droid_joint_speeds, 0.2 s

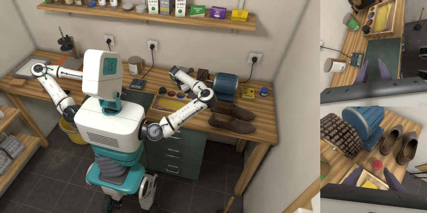R joints 124 46 -117 104 -97 96 -65, 510 -354 114, 24 -46 -85, -90 -44 -1, 78. L joints 142 55 -124 142 83 -48 15, 406 110 130, 53 -37 -76, -84 -33 -42, 33. Torso joints 321. Base. Camera -596 -485 1149, 66 22 -72, 30 -96 -3

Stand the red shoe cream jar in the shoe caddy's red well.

[-0.06, 0.27, -0.05, -0.15, 0.01, -0.05, -0.16, 0.39, 0.00, 0.00, 0.00, 0.00, 0.00, 0.00, 0.00, 0.74, 0.000, 0.000, 0.000, 0.00]
